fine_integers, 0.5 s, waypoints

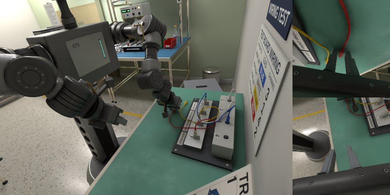R 464 -217 988, -5 57 -82, 100 9 0, 30. L 509 118 817, -2 53 -85, -100 -4 0, 21. Base. Camera 799 -474 1309, -53 67 -52, 83 53 -15
46407,-21669,98776,-17790,-19514,-5543,2972,50870,11846,81733,-19520,18703,5574,2072,0,0,0

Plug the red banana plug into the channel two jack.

46399,-21657,98767,-17853,-19368,-5673,2972,50856,11845,81383,-19519,18719,5526,0,0,1,1
